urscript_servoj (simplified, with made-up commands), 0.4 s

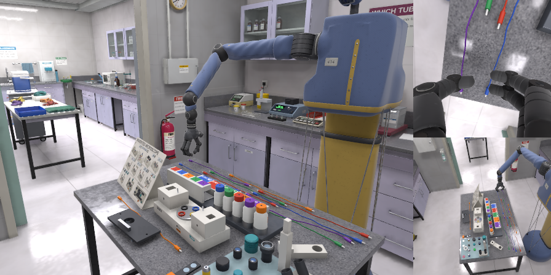R joints 105 88 -145 97 -50 -4 93, 440 -773 87, -1 0 -100, 100 7 -1, 28, tips 0 -26 158, 15 24 160, -15 24 160. Torso joints 920. Base. Camera 1671 472 690, -71 -65 -27, -67 74 -1
servoj([1.8377, 1.5401, -2.5372, 1.6940, -0.8790, -0.0770, 1.6235])
rq_move(208)
set_thumb([0.000, -0.026, 0.158])
set_index([0.015, 0.024, 0.160])
set_middle([-0.015, 0.024, 0.160])
set_torso([0.920])
set_base([0.000, 0.000, 0.0000])

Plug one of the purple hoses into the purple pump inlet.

servoj([1.7831, 1.6136, -2.5215, 1.6116, -0.8380, -0.0419, 1.5310])
set_base([0.000, 0.000, 0.0001])
